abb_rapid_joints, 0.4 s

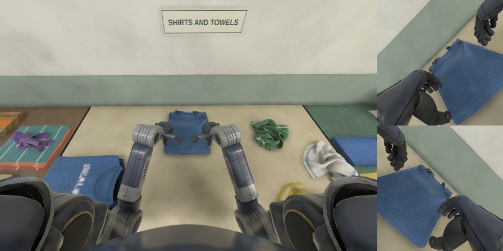R joints -2 5 -18 117 -5 -85 10, 426 -92 920, 1 0 -100, 99 17 1, 57, tips 15 11 124, 21 83 126, 4 83 125, -13 84 121, -28 85 109. L joints -5 5 -13 118 -4 -85 7, 428 104 921, 1 0 -100, -99 17 -1, 57, tips 15 -11 124, 21 -83 125, 4 -83 125, -13 -84 122, -27 -85 109. Torso joints 631. Base. Head 0 54. Camera 103 0 1482, 58 0 -81, 0 -100 0
T_ROB_R: MoveAbsJ [-2.2,5.1,-18.1,117.2,-5.0,-85.3,9.8], vmax, fine, tool0;
T_ROB_R: g_MoveTo 56.9;
T_ROB_R: Set_thumb [14.7,11.2,124.3];
T_ROB_R: Set_index [21.2,83.0,125.6];
T_ROB_R: Set_middle [3.6,83.2,125.3];
T_ROB_R: Set_ring [-12.8,83.6,121.5];
T_ROB_R: Set_little [-27.6,85.1,109.4];
T_ROB_L: MoveAbsJ [-4.6,4.8,-13.0,117.6,-3.9,-85.2,6.9], vmax, fine, tool0;
T_ROB_L: g_MoveTo 57.3;
T_ROB_L: Set_thumb [15.1,-10.6,124.3];
T_ROB_L: Set_index [20.7,-83.0,125.4];
T_ROB_L: Set_middle [4.2,-82.8,125.0];
T_ROB_L: Set_ring [-12.7,-83.5,121.5];
T_ROB_L: Set_little [-27.5,-85.4,109.4];
Set_torso [630.8];
Set_base [0.0,0.0,0.0];
Set_head [0.0,54.4];

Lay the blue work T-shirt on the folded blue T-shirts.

T_ROB_R: MoveAbsJ [-2.4,2.9,-18.4,117.6,-6.0,-83.4,10.0], vmax, fine, tool0;
T_ROB_R: g_MoveTo 51.7;
T_ROB_R: Set_thumb [14.7,15.2,124.3];
T_ROB_R: Set_index [21.2,82.1,125.6];
T_ROB_R: Set_middle [3.6,81.7,125.3];
T_ROB_R: Set_ring [-12.8,80.1,121.5];
T_ROB_R: Set_little [-27.6,82.6,109.4];
T_ROB_L: MoveAbsJ [-4.5,2.5,-12.9,118.2,-4.1,-83.5,6.8], vmax, fine, tool0;
T_ROB_L: g_MoveTo 52.6;
T_ROB_L: Set_thumb [15.1,-14.1,124.3];
T_ROB_L: Set_index [20.7,-81.1,125.4];
T_ROB_L: Set_middle [4.2,-81.8,125.0];
T_ROB_L: Set_ring [-12.7,-80.0,121.6];
T_ROB_L: Set_little [-27.5,-82.4,109.4];
Set_base [-0.2,0.0,0.0];
Set_head [0.1,54.4];
